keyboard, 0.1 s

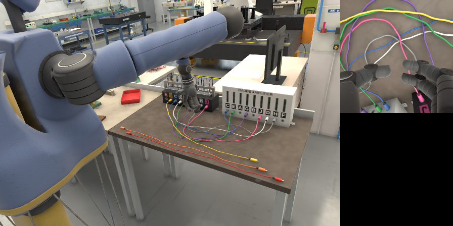R 71 689 1303, 12 99 -6, -40 10 91, 21, tips 0 -22 158, 15 21 160, -15 21 160. Base. Camera 779, -5 47 88, 99 10 0

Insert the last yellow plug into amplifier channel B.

> d13 s20 e3
